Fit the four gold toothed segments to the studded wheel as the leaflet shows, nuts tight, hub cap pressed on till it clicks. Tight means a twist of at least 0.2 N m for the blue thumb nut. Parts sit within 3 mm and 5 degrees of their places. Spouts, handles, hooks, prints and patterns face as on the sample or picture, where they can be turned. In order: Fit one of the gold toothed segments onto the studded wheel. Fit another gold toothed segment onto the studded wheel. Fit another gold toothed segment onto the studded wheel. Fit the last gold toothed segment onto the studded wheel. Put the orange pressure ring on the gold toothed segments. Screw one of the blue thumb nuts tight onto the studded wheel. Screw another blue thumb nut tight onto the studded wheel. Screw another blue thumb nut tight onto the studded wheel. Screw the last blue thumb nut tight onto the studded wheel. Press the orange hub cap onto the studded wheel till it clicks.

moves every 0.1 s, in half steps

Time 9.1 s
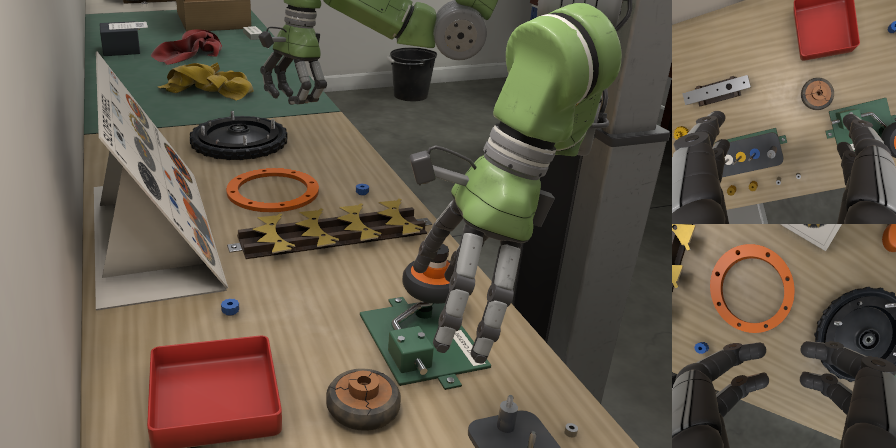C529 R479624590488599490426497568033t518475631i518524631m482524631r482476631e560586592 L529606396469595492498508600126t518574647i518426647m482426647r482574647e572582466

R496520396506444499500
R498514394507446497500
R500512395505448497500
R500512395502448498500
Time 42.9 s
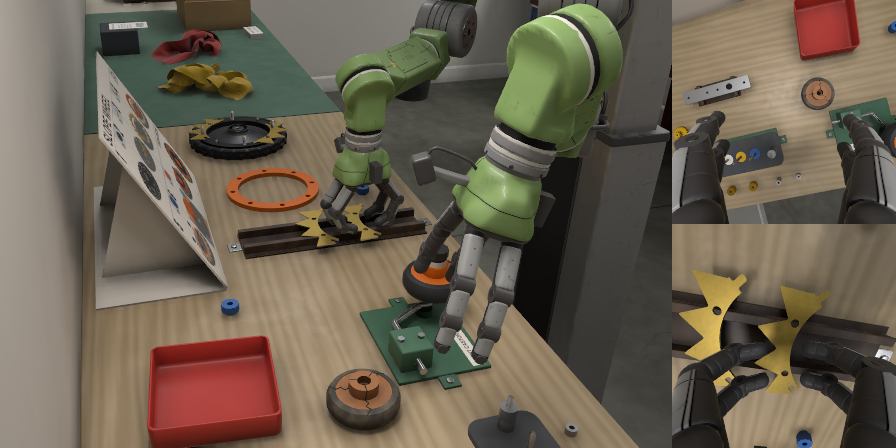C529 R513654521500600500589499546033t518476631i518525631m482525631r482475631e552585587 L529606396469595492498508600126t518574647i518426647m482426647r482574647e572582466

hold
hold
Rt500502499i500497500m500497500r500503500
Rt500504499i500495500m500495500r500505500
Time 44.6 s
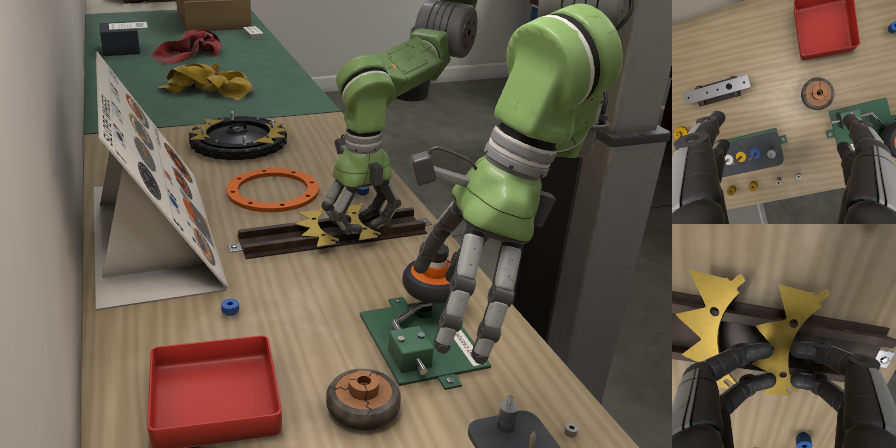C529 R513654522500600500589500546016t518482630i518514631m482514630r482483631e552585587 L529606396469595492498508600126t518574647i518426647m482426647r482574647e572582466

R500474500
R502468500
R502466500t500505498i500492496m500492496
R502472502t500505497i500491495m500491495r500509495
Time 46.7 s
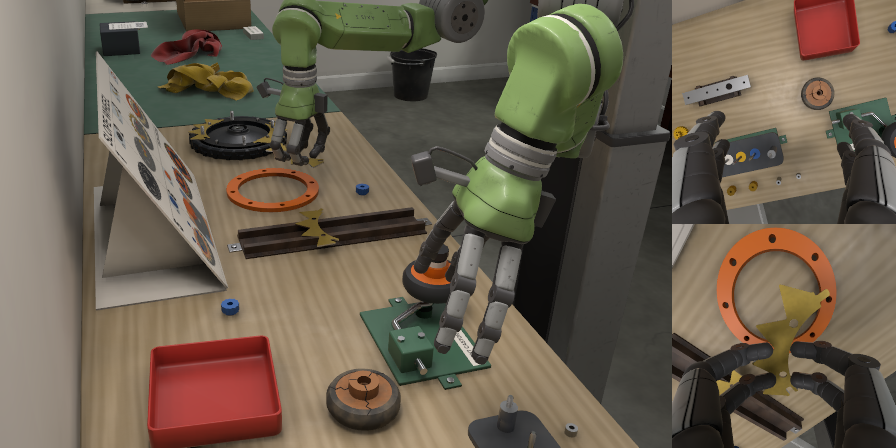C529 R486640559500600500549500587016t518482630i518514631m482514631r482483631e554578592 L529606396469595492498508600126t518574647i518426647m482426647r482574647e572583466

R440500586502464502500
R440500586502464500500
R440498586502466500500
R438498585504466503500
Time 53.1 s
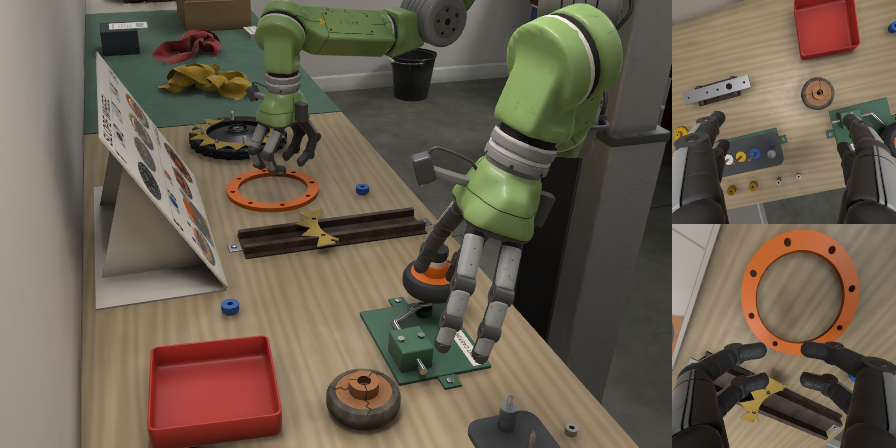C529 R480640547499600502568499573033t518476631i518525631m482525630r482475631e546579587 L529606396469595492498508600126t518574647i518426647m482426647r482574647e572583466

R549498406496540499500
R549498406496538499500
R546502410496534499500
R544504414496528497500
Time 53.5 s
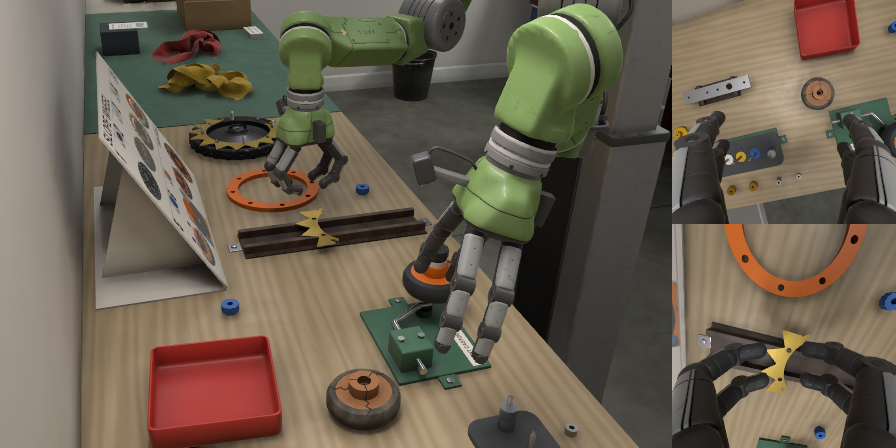C529 R490640526500600501585500552033t518476631i518525631m482525630r482475631e545580582 L529606396469595492498508600126t518574647i518426647m482426647r482574647e572583466

R535508429498518498500
R529512446
R517518468
R508520485
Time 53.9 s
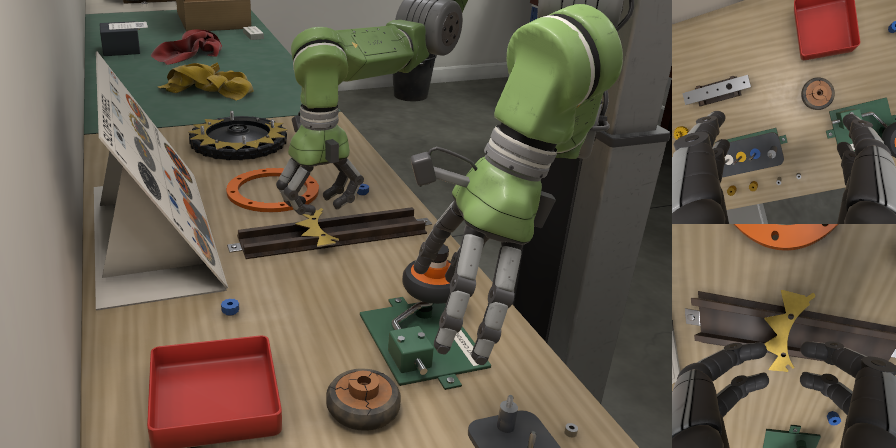C529 R495643516500600501588499547033t518476631i518525631m482525630r482475631e543581576 L529606396469595492498508600126t518574647i518426647m482426647r482574647e572583466

R505512497
hold
hold
hold
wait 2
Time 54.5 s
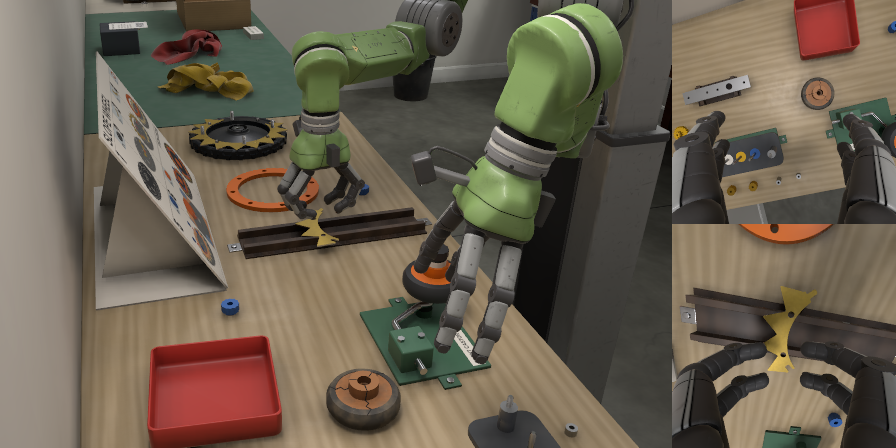C529 R495644515500600500588500547033t518476631i518525631m482525630r482475631e543581576 L529606396469595492498508600126t518574647i518426647m482426647r482574647e572583466

hold
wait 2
R499514504
R497530504500502502500
R497538504
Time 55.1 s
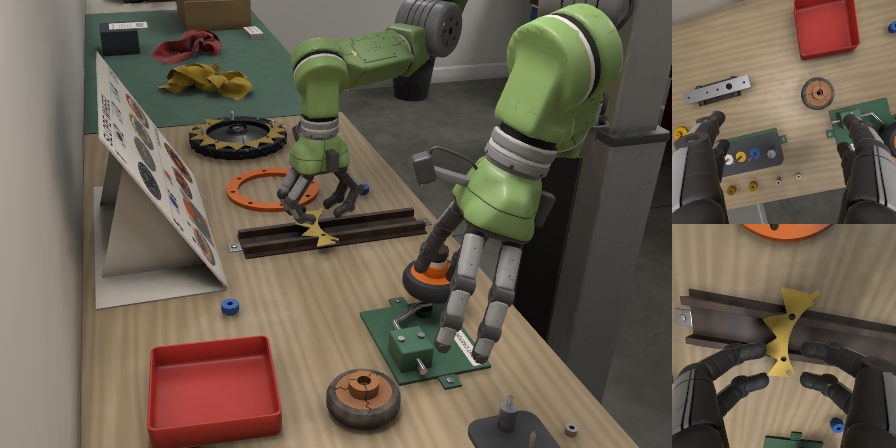C529 R495647516500600500588500547033t518476631i518525631m482525630r482475631e543582576 L529606396469595492498508600126t518574647i518426647m482426647r482574647e572583466

R499538504
R500528502
R502520502
R502508502
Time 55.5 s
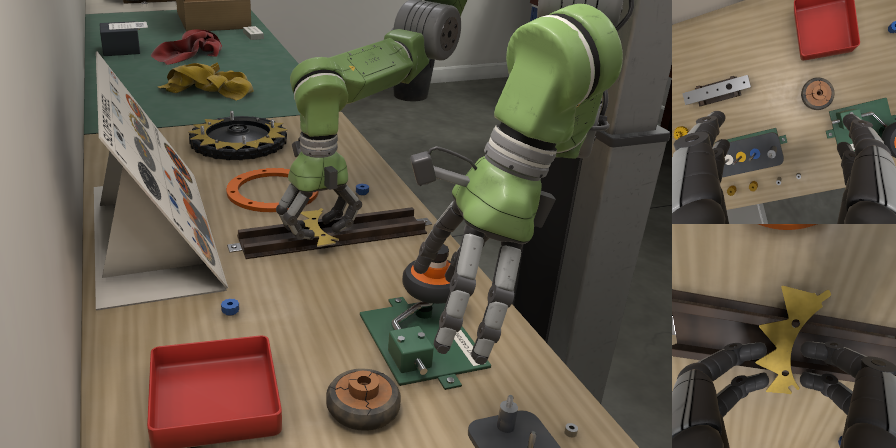C529 R495654516500600500588500547033t518476631i518525631m482525630r482475631e542583576 L529606396469595492498508600126t518574647i518426647m482426647r482574647e572583466

hold
hold
Rt500502500i500497500m500498501r500503500
Rt500505500i500495500m500496501r500505500
Rm500495500
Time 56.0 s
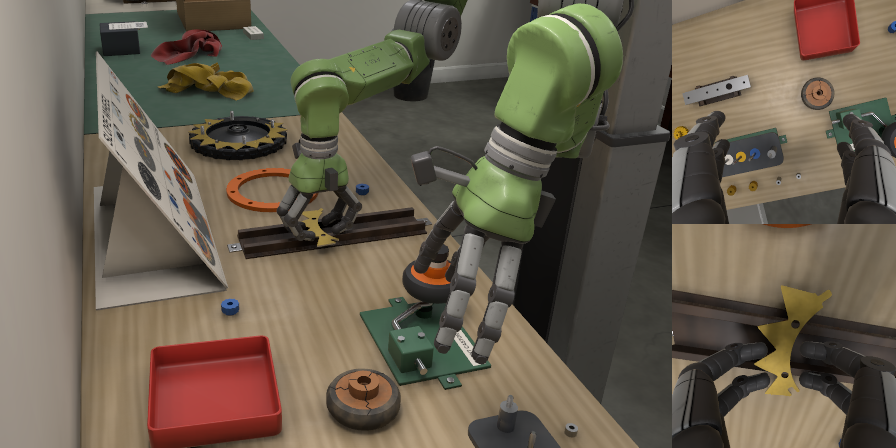C529 R495655516500600500588500547029t518477631i518523631m482523631r482477631e543583576 L529606396469595492498508600126t518574647i518426647m482426647r482574647e572583466

Ri500495500m500495500r500505500
Rt500502500i500495500m500495500r500505500
Rt500502500i500495500m500495500r500505500
Rt500503500i500495500m500495500r500505500
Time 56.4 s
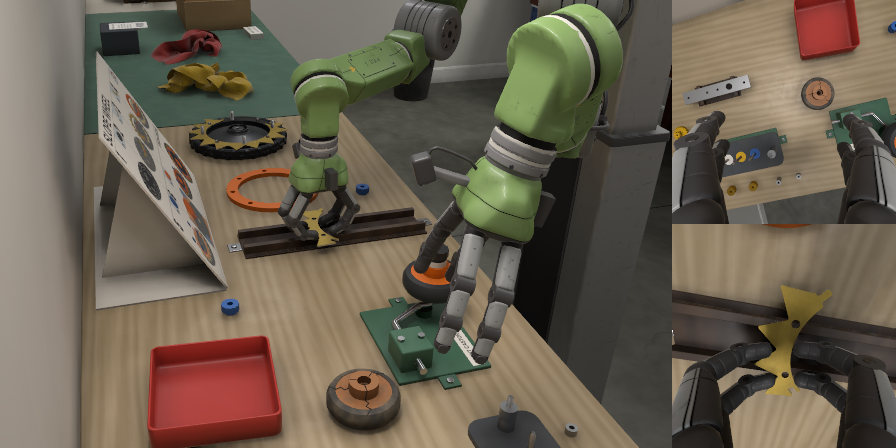C529 R495655516500600500588500547020t518481631i518517631m482517631r482483631e543583576 L529606396469595492498508600126t518574647i518426647m482426647r482574647e572583466

Rt500503500i500495500m500495500r500505500
Rt500504500i500499500m500499500r500500499
Rt500500499i500498499m500497499r500503499
Rt500502497i500494496m500493496r500507496
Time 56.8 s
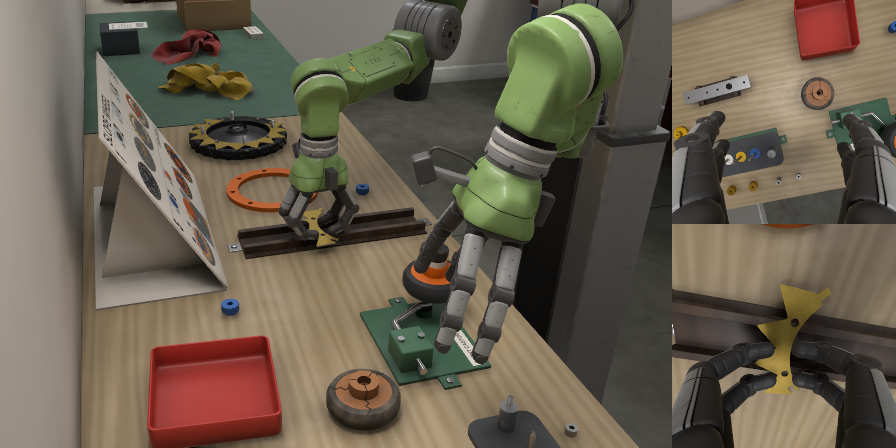C529 R495654516500600500588500547016t518483631i518516631m482516632r482484631e543583576 L529606396469595492498508600126t518574647i518426647m482426647r482574647e572583466

Rt500505496i500490494m500490494r500510495
Rt500504498i500492496m500491496r500509496
R502492502t500504498m500491495
R502482502
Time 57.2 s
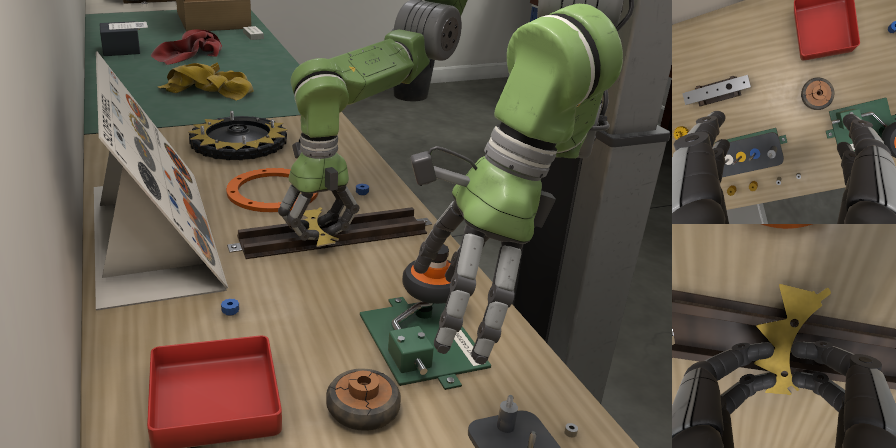C529 R495654516500600500588500547016t518483631i518515631m482516631r482483631e543583576 L529606396469595492498508600126t518574647i518426647m482426647r482574647e572583466

R502474502i500491496r500510495
R502470502
R500468502t500505497i500491495m500490494
R502470502t500506497i500490495m500489494r500512494
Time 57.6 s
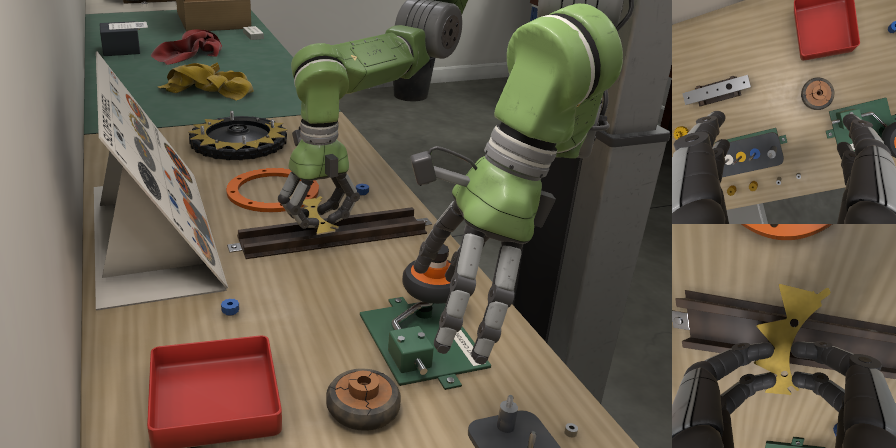C529 R495649516500600500588500547016t518483631i518515631m482516631r482483631e543582576 L529606396469595492498508600126t518574647i518426647m482426647r482574647e572583466

R502482502i500489494
hold
hold
R496490515500508500500
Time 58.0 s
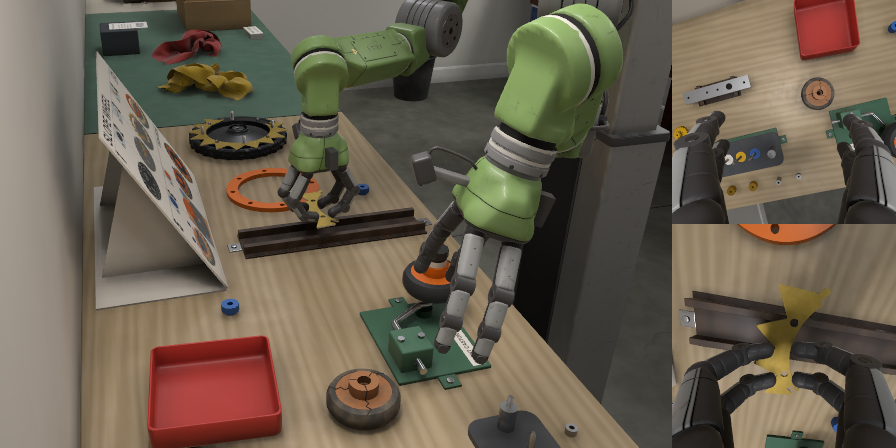C529 R495646516500600500588500547016t518483631i518515631m482516631r482483631e543581576 L529606396469595492498508600126t518574647i518426647m482426647r482574647e572583466

R489480533500518500500
R481472556500528500500
R474472577500536500500
R467480592500544500500
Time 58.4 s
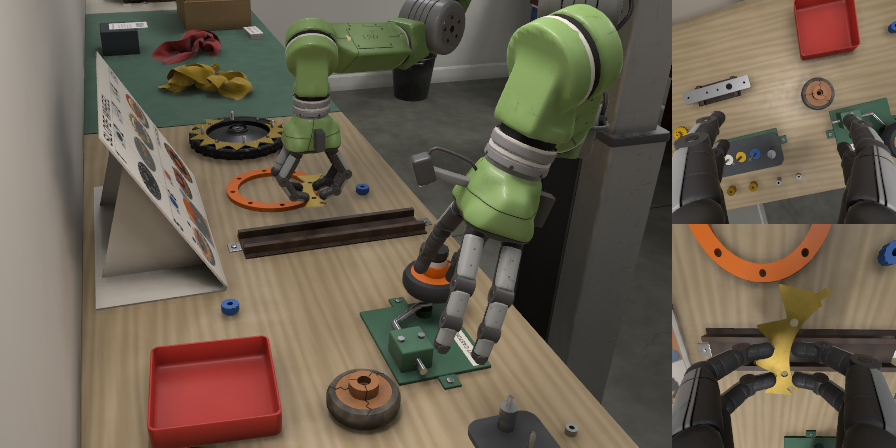C529 R490641527500600500596500528016t518483631i518515631m482516631r482483631e545581582 L529606396469595492498508600126t518574647i518426647m482426647r482574647e572583466

R464492600500546500500
R464498604500548498500
R464500604502548500500
R464500604502546500500
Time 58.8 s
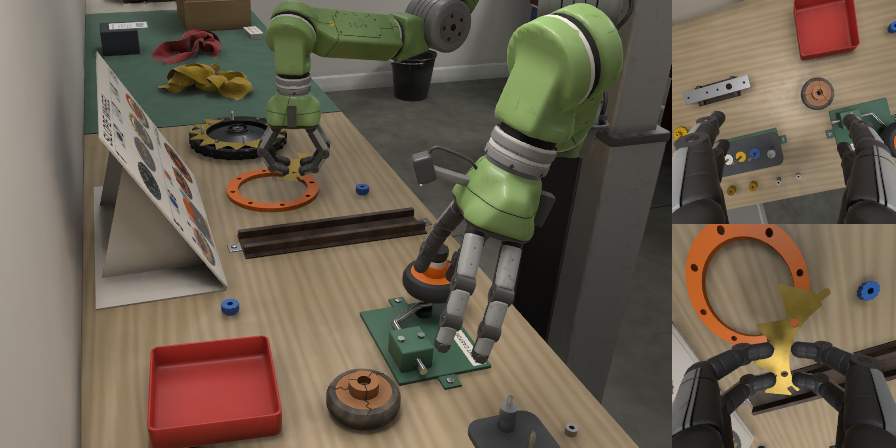C529 R482640548500600499600500493016t518483631i518515631m482516631r482483631e549582588 L529606396469595492498508600126t518574647i518426647m482426647r482574647e572583466

R464500604502546500500
R463500606502548500500
R461500605502548500500
R461500605502548500500
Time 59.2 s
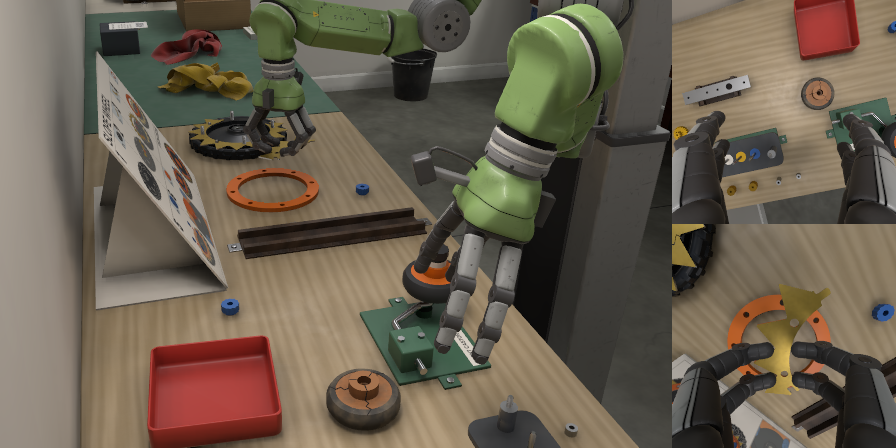C529 R474640570500600499591499459016t518483631i518515631m482516631r482483631e548582591 L529606396469595492498508600126t518574647i518426647m482426647r482574647e572583466

R461500605502548500500
R461500605502548500500
R464500604502546500500
R463500606502546500500
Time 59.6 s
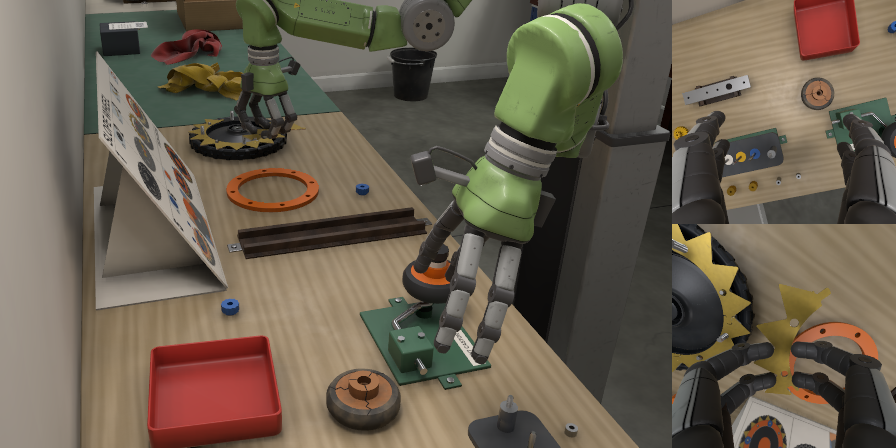C529 R466640593500600499571499430016t518483631i518515631m482516631r482483631e543582593 L529606396469595492498508600126t518574647i518426647m482426647r482574647e572583466

R461500605502548500500
R461500605502548500500
R462498603502546500500
R462498603502546500500
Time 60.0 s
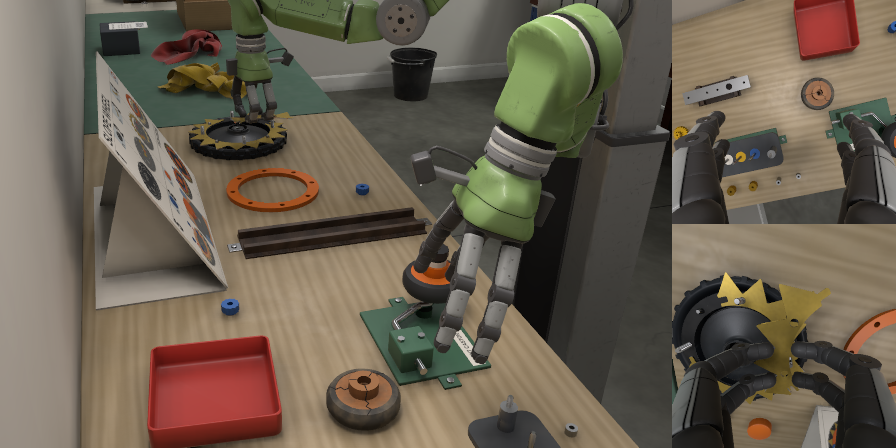C529 R458640612500600499546499411016t518483631i518515631m482516631r482483631e532581598 L529606396469595492498508600126t518574647i518426647m482426647r482574647e572583466

R464500604502546500500
R466502600502542500500
R467502594502536500500
R472510577502522500500
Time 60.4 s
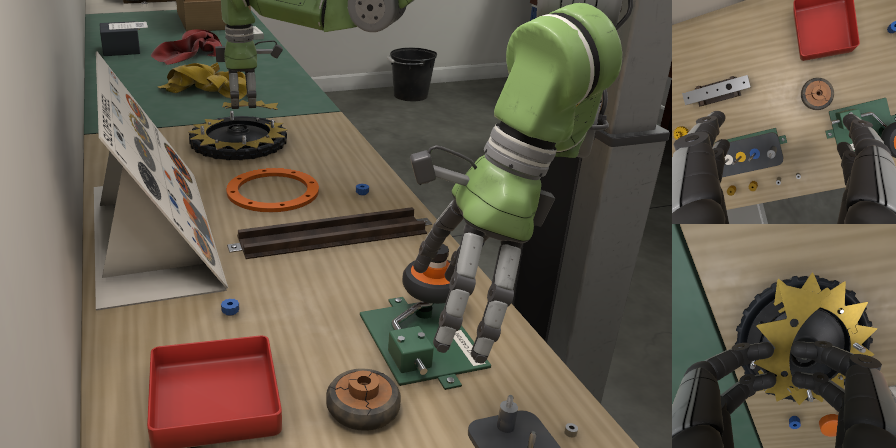C529 R449641636501600499512499401016t518483631i518515631m482516631r482483631e520577607 L529606396469595492498508600126t518574647i518426647m482426647r482574647e572583466

R479516559
R489520535
R496518515502500502500
R502512502
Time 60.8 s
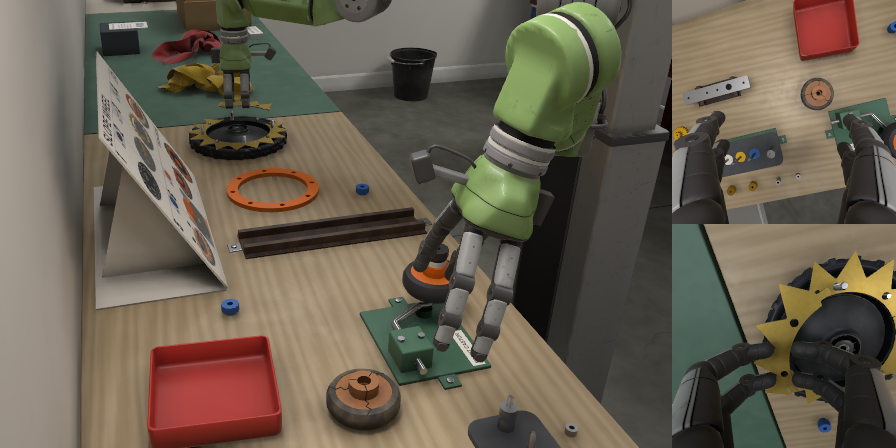C529 R446645645501600500508500400016t518483631i518515631m482516631r482483631e515574612 L529606397469595492498508600126t518574647i518426647m482426647r482574647e572583466

hold
hold
hold
hold
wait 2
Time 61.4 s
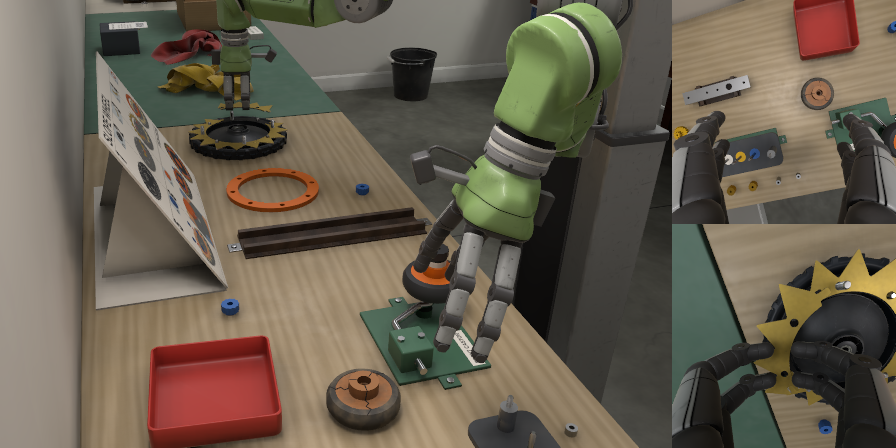C529 R446646645500600500508500400016t518483631i518515631m482516631r482483631e515575612 L529606397469595492498508600126t518574647i518426647m482426647r482574647e572583466

hold
hold
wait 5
R500506498
R501512496
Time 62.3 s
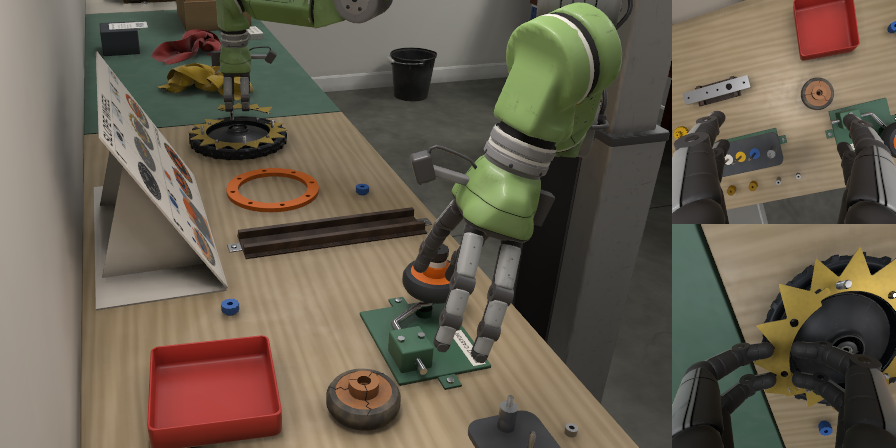C529 R446647645500600500509500400016t518483631i518515631m482516631r482483631e515575612 L529606396469595492498508600126t518574647i518426647m482426647r482574647e572583466

R500514498
R500512500
R502514500
R504518501r500513493
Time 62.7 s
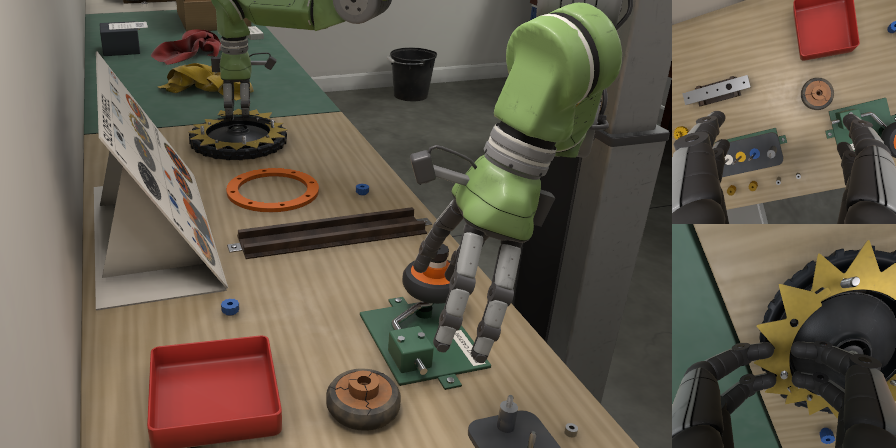C529 R446650645500600500509500400016t518483631i518515631m482516631r482483631e515575612 L529606396469595492498508600126t518574647i518426647m482426647r482574647e572583466

R502518500
R502516500
hold
R502502500
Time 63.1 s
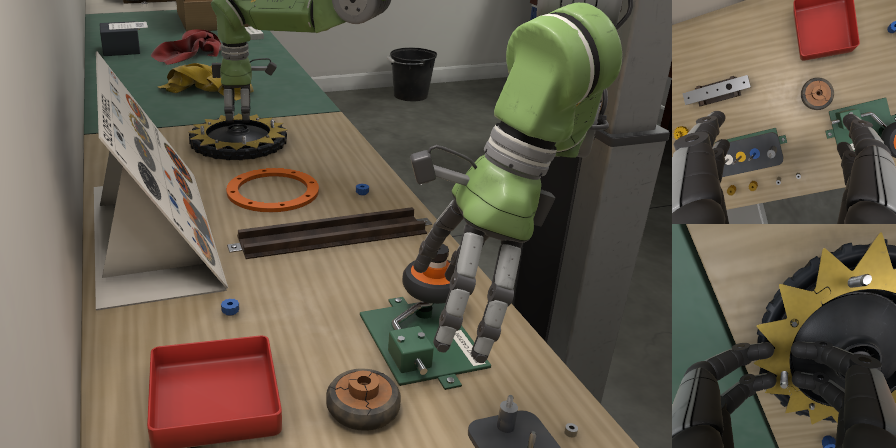C529 R446653645500600500508500400016t518483631i518515631m482516631r482483631e514575612 L529606396469595492498508600126t518574647i518426647m482426647r482574647e572583466

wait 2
Rt500503499i500494498m500494497r500507497
Rt500501500i500499500m500499500r500501500
Rt500499500i500501500m500501500r500499500
Rt500498500i500502500m500502500r500498500
Rt500497500i500503500m500503500r500497500
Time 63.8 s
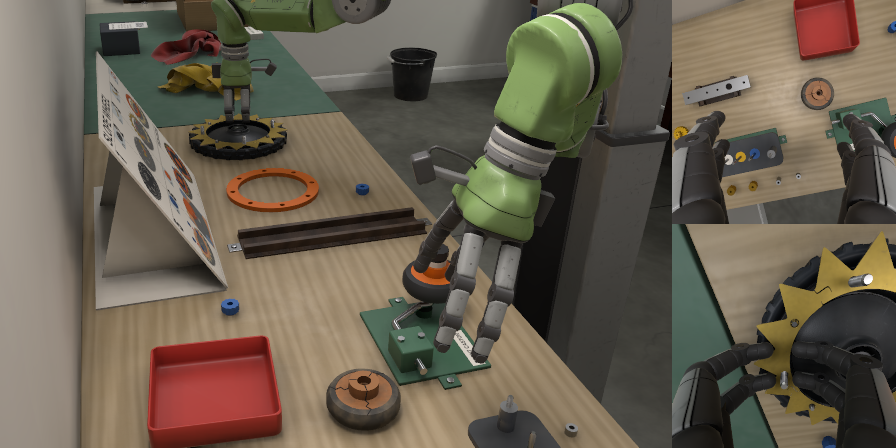C529 R446653645500600500508500400018t518482630i518516631m482517631r482483630e514575612 L529606396469595492498508600126t518574647i518426647m482426647r482574647e572583466

Rt500496500i500504500m500504500r500496500
Rt500492501i500508500m500508500r500491501
Rt500495500m500506499r500490500
Rr500495500
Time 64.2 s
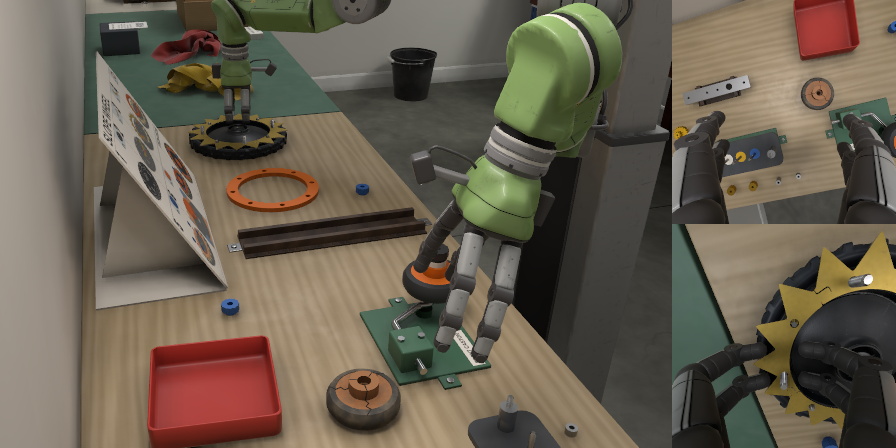C529 R446653645500600500508500400032t518476631i518523631m482524631r482475631e514575612 L529606396469595492498508600126t518574647i518426647m482426647r482574647e572583466

Rr500498500
Rr500501500
hold
R502492500
R502480500
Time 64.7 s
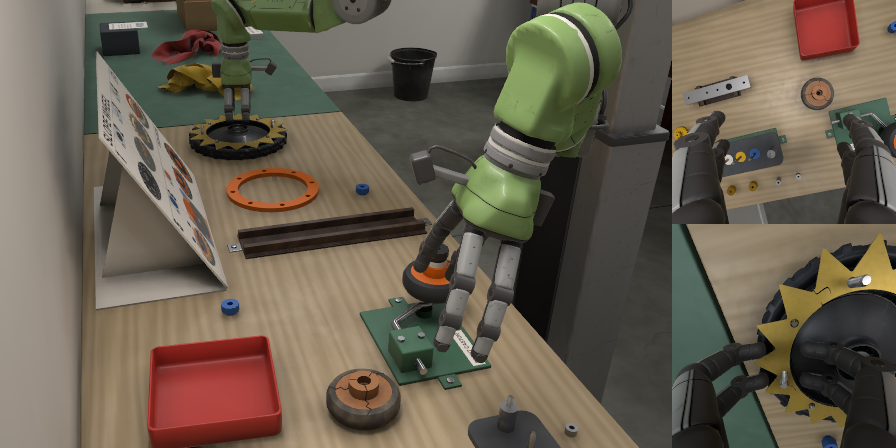C529 R446652645500600500509500400033t518475630i518525631m482524630r482475630e514575612 L529606396469595492498508600126t518574647i518426647m482426647r482574647e572583466

R503464496
R506450489
R513448468
R522456437
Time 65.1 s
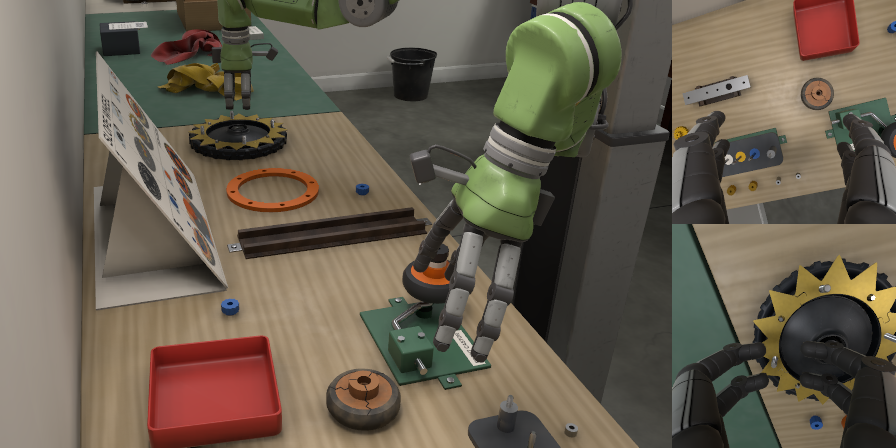C529 R447642640500600500508500400033t518475630i518525631m482524630r482475630e518576610 L529606397469595492498508600126t518574647i518426647m482426647r482574647e572583466

R529472416
R531488404500498498500
R534498402
R534502402
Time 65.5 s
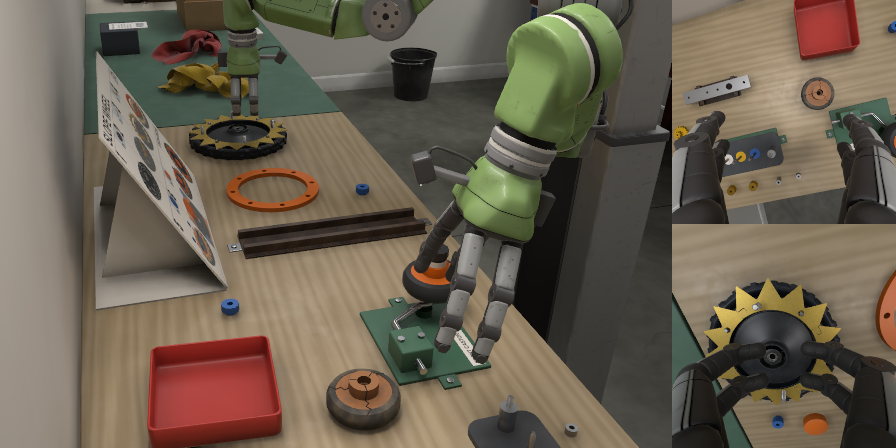C529 R454640619500600501509501400033t518475630i518525631m482524630r482475630e528580600 L529606396469595492498508600126t518574647i518426647m482426647r482574647e572583466

R531502404
R531502404
R533502404
R533502404
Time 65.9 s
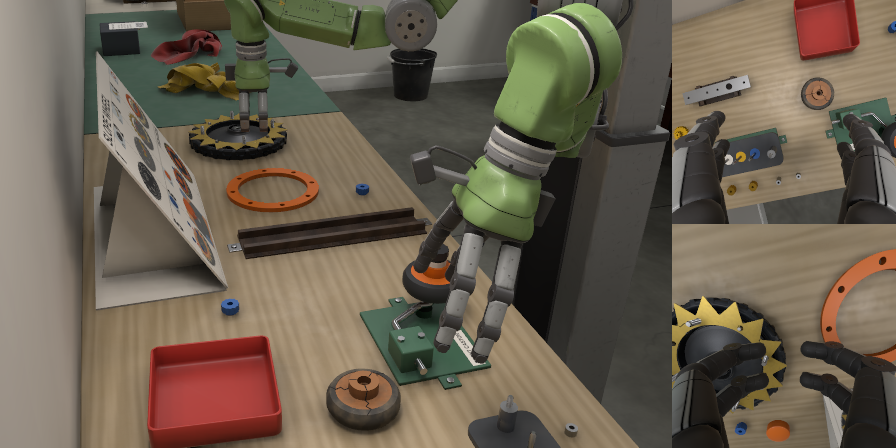C529 R461640597500600501509501400033t518475630i518525631m482524630r482475630e537583594 L529606396469595492498508600126t518574647i518426647m482426647r482574647e572583466

R533502406496500499500
R531502406
R531500408
R530500412
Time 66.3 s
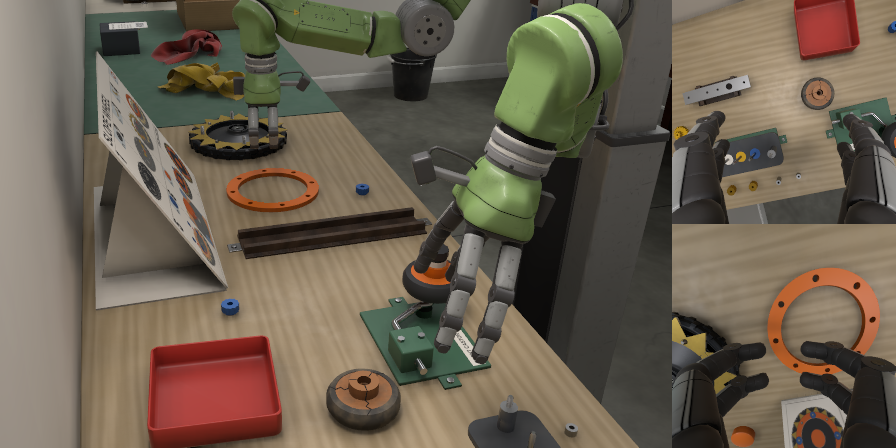C529 R467640577500600501509501400033t518475630i518525631m482524630r482475630e542584591 L529606396469595492498508600126t518574647i518426647m482426647r482574647e572583466

R526502423
R522502439498498500500
R515506458
R510514477
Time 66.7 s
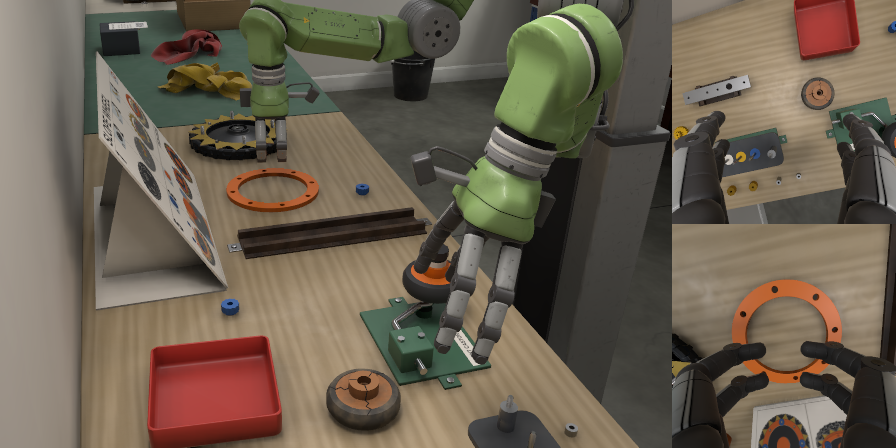C529 R471642564500600501510501401033t518475630i518525631m482524630r482475630e544585589 L529606396469595492498508600126t518574647i518426647m482426647r482574647e572583466

R503514492
hold
hold
R502500502
R502500502
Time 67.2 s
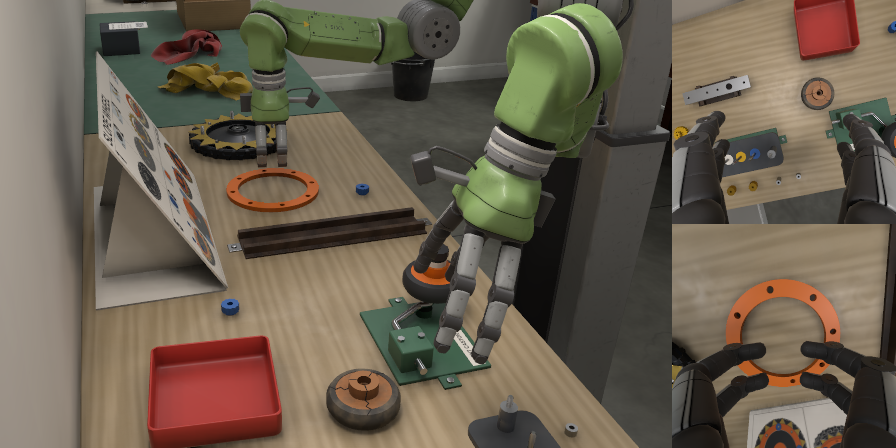C529 R472643564500600500510500401033t518475630i518525631m482524630r482475630e544585589 L529606396469595492498508600126t518574647i518426647m482426647r482574647e572583466

Rt500497502i500503502m500503503r500497503
Rt500479510i500521510m500521511r500479511
Rt500452509i500550511m500550511r500450511
Rt500438499i500568498m500568498r500432498
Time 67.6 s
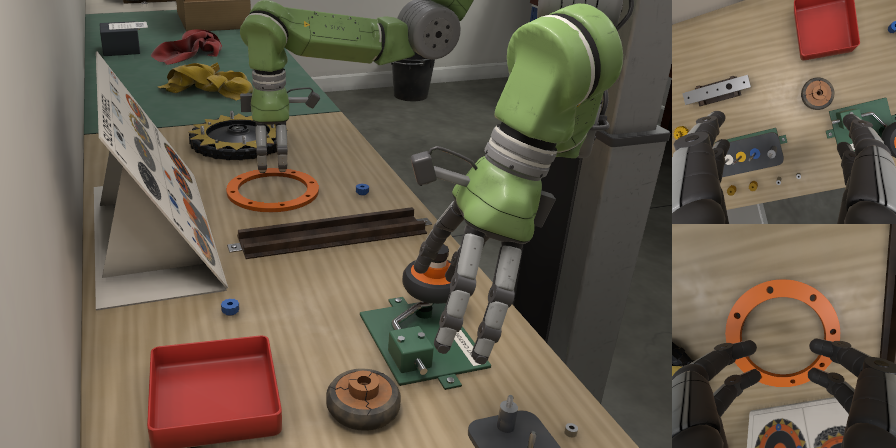C529 R472643564500600500510500401073t519455640i518544641m482544641r482456641e544585589 L529606396469595492498508600126t518574647i518426647m482426647r482574647e572583466

Rt500447489i500559487m500559487r500442487
Rr500466485
Rt500485491
hold
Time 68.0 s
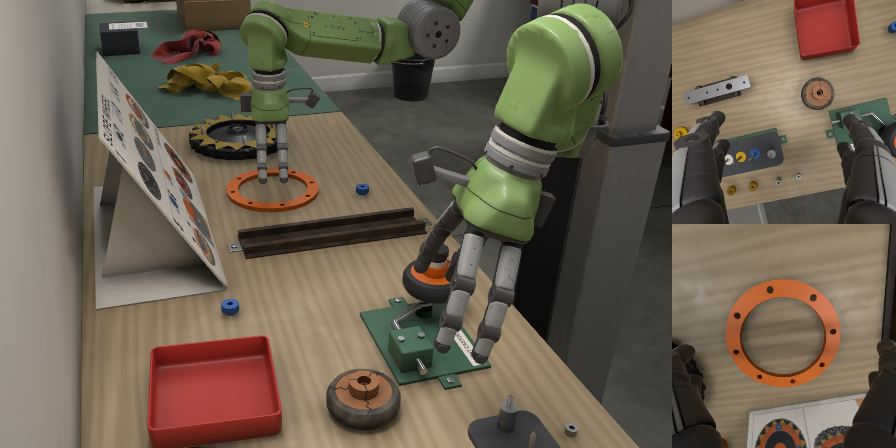C529 R472643564500600500510500401126t519402629i518601629m482601629r482400630e544585589 L529606396469595492498508600126t518574647i518426647m482426647r482574647e572583466

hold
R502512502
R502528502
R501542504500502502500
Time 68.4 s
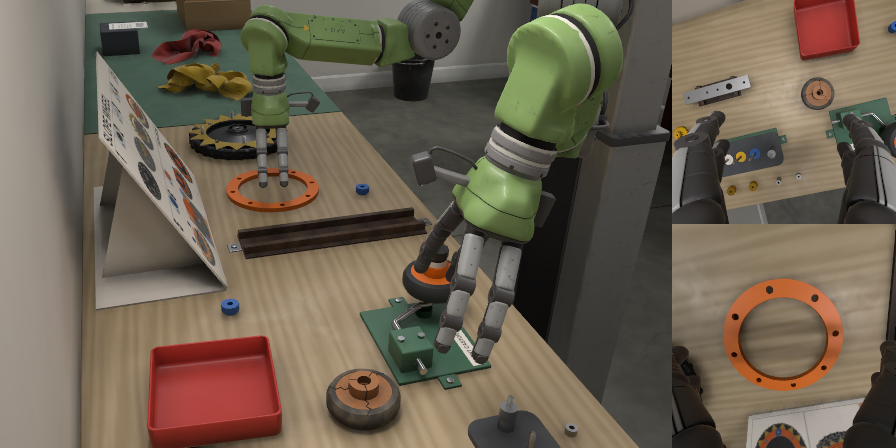C529 R472646564501600500510500401126t519399627i518602629m482602629r482399629e544586589 L529606396469595492498508600126t518574647i518426647m482426647r482574647e572583466

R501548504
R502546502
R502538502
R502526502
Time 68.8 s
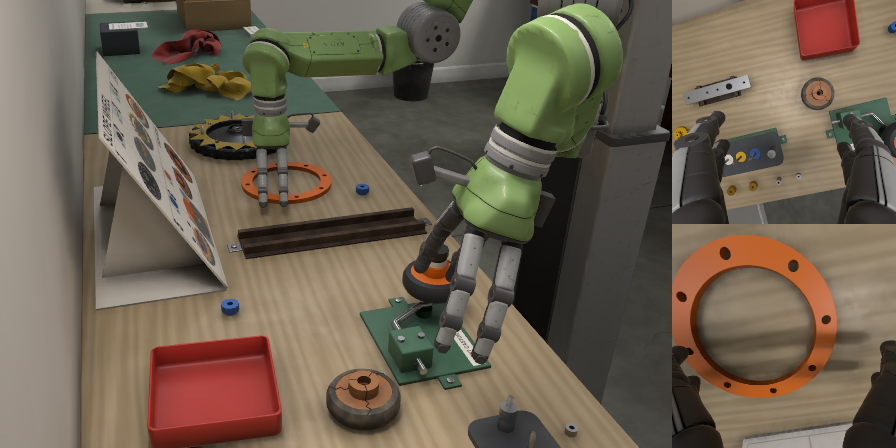C529 R472656564500600500509500400126t519399627i518602629m482602629r482399629e544587589 L529606396469595492498508600126t518574647i518426647m482426647r482574647e572583466

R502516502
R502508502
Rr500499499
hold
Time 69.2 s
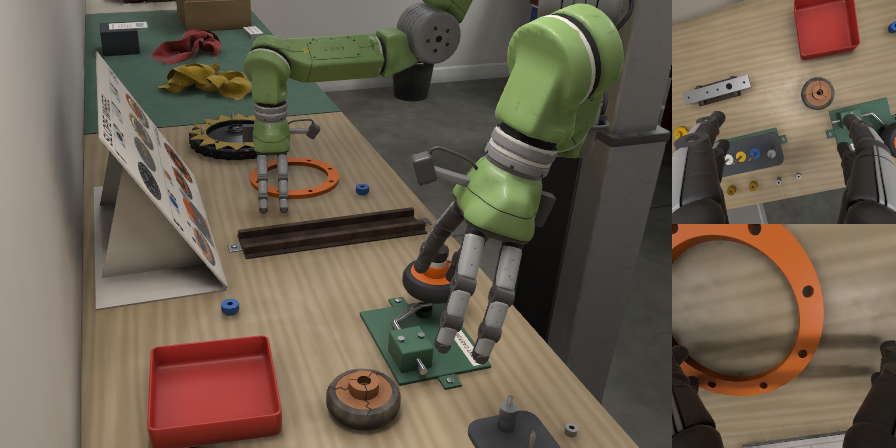C529 R472658564499600501509501400126t519399627i518602629m482602629r482398629e544587589 L529606396469595492498508600126t518574647i518426647m482426647r482574647e572583466

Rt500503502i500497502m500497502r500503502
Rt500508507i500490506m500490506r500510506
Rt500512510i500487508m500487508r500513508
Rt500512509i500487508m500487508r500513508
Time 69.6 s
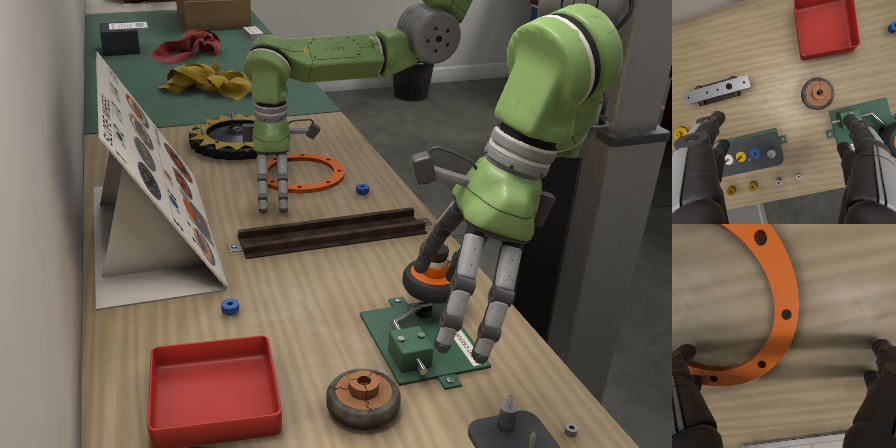C529 R471658564499600501509501400126t519406633i518594634m482594634r482402631e544587589 L529606396469595492498508600126t518574647i518426647m482426647r482574647e572582466

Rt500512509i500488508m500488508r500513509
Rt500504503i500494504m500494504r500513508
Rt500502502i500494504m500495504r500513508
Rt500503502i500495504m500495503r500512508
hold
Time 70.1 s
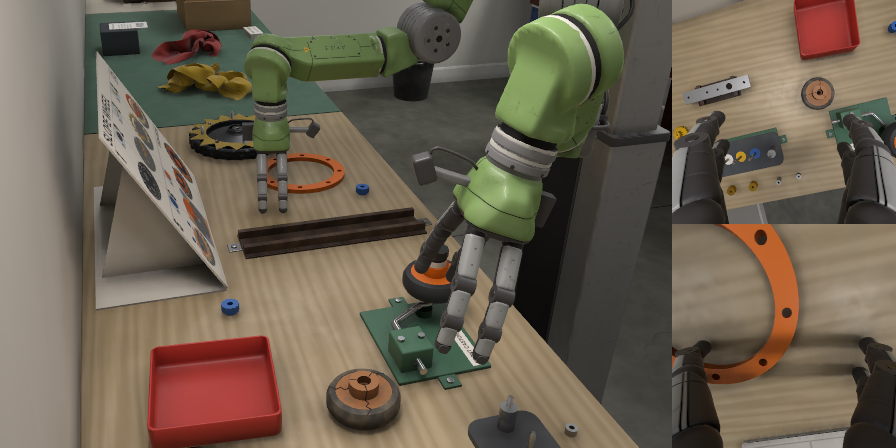C529 R471657564499600501509501400126t519415640i518587639m482587639r482404633e544587589 L530606396469595492498508600126t518574647i518426647m482426647r482574647e572582466

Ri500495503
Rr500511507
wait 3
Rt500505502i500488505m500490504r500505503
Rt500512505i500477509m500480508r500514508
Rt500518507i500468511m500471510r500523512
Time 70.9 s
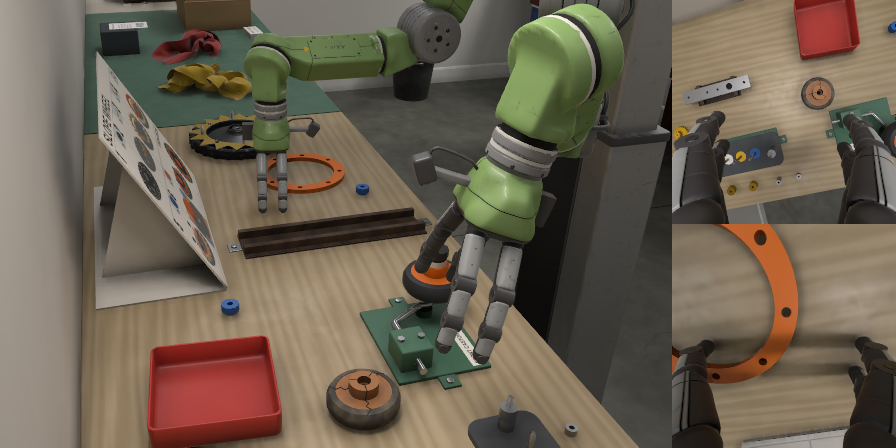C529 R471657564499600501509501400126t519417641i518584640m482583641r482404633e544587589 L530606396469595492498508600126t518574647i518426647m482426647r482574647e572582466

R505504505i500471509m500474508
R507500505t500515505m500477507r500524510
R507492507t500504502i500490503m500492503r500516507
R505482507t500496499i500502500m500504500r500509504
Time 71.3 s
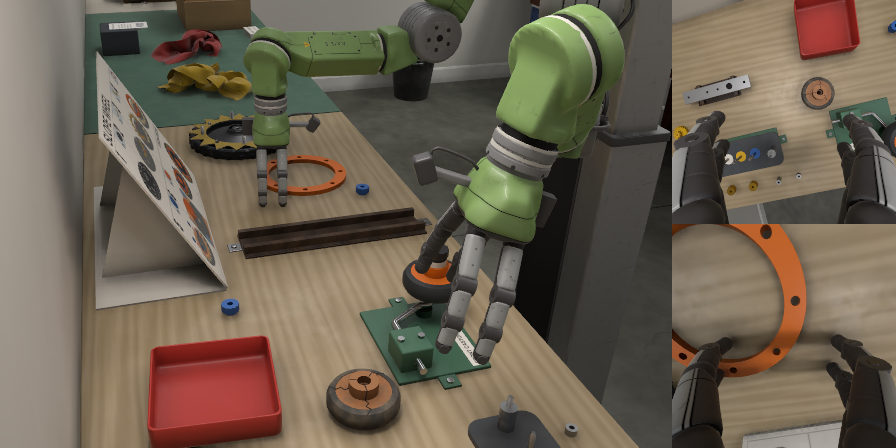C529 R471654564499600500509500400108t519435648i518559649m482558650r482422643e545587589 L530606396469595492498508600126t518574647i518426647m482426647r482574647e572583466

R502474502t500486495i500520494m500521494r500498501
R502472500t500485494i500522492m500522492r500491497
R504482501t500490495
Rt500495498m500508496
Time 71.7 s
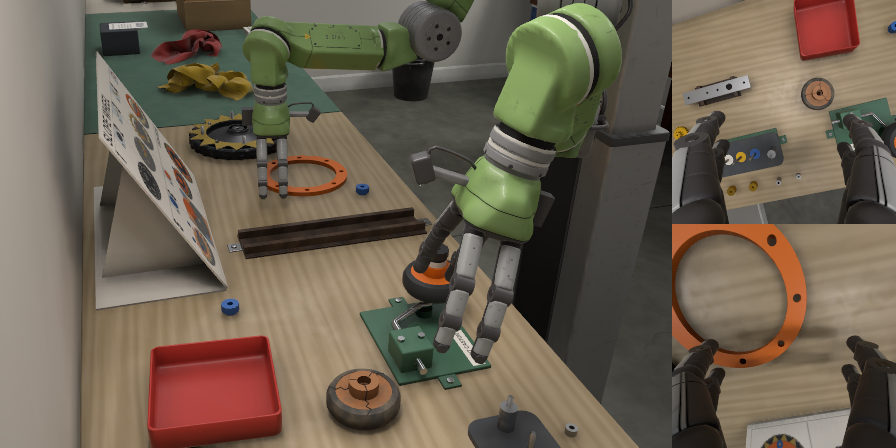C529 R472650564499600500509500400126t519421643i518577644m482577644r482420643e545586589 L529606396469595492498508600126t518574647i518426647m482426647r482574647e572583466

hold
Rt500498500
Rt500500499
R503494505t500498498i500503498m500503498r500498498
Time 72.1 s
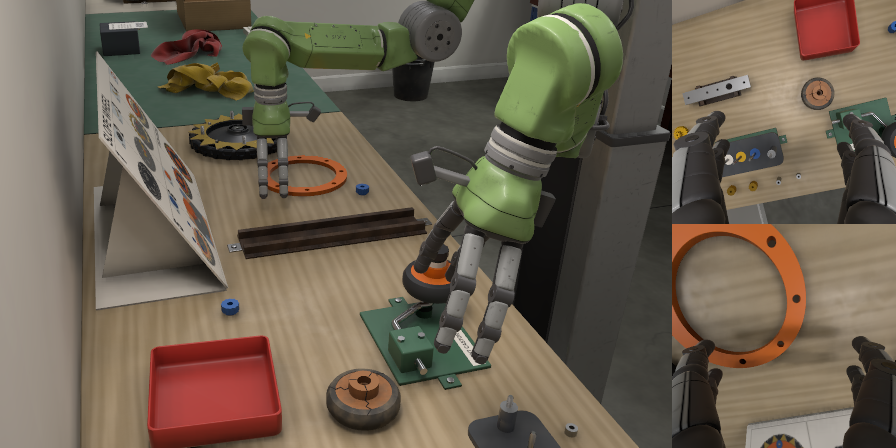C529 R472650564500600500509500400126t519417642i518582642m482582642r482418642e545586589 L529606396469595492498508600126t518574647i518426647m482426647r482574647e572583466

R509482509500504500500t500493494i500508494m500508494r500492494
R515470519500508500500t500487490i500514491m500514491r500486491
R526458530500512500500t500484487i500518488m500518488r500482488
R536460542500516500500i500514491r500486491
